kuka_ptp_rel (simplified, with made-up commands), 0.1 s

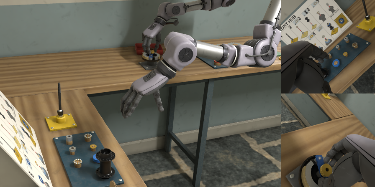R joints -24 39 112 47 -49 -21, 353 -382 866, 0 -1 -100, 87 49 -1, 33, tips 15 23 124, 23 71 125, 5 71 125, -11 40 66, -27 38 59. L joints 22 22 83 23 -68 -3, 592 424 959, 0 0 -100, -100 0 0, 96, tips 15 12 123, 26 -105 124, 5 -106 125, -16 -106 122, -40 -102 103. Torso joints 570. Base. Camera 860 1470 1524, -22 -88 -43, -97 22 5

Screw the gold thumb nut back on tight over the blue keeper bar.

R: PTP_REL {A1 3.93, A2 0.30, A3 -3.15, A4 7.02, A5 -7.26, A6 -13.03}
